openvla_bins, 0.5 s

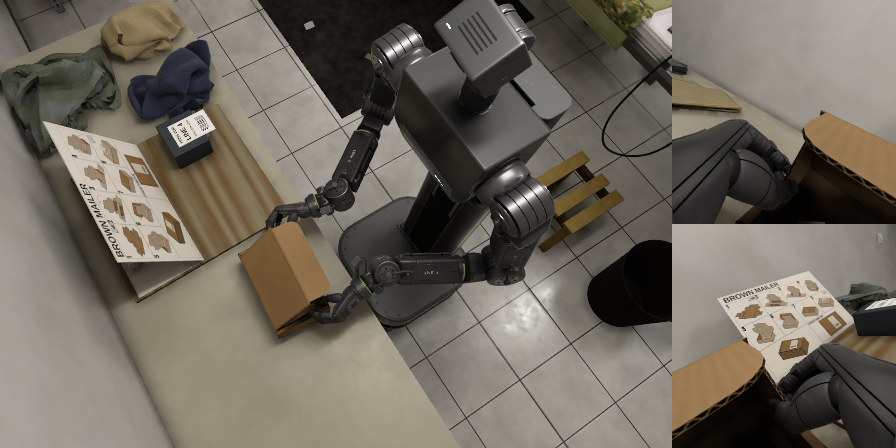R -161 31 1329, -48 87 9, -87 -49 1, 2, tips 16 34 103, 17 50 106, 3 48 107, -11 44 101, -23 41 92. L -57 209 1268, -93 9 37, 10 -88 47, 0, tips 11 -33 104, 16 -48 105, 3 -44 104, -10 -42 101, -22 -42 92. Base. Camera 2189, 3 -35 -94

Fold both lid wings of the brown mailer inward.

127 128 128 128 128 128 8 129 114 133 128 143 133 128 137 132 128 129 129 128 128 128 128 128 128 128 128 128 1 128 128 128 128 126 129 128 126 129 128 129 128 128 129 128 128 128 128
